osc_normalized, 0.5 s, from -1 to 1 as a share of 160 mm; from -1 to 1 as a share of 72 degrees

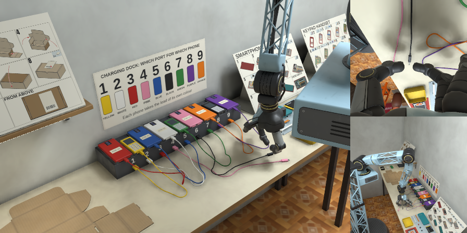R 391 -288 48, -1 -12 -99, 81 -58 6, 19, tips 0 -22 158, 30 124 157, 0 20 161, -30 125 157. Base. Camera 16 808 822, 52 -71 -48, -83 -55 -8

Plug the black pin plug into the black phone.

[0.029, 0.000, 0.011, 0.000, 0.003, 0.010, 0.76, 0.000, 0.000, 0.000, 0.000, 0.000, 0.000, 0.000, 0.000, 0.000, 0.000, 0.000, 0.000, 0.000, 0.000, 0.000]
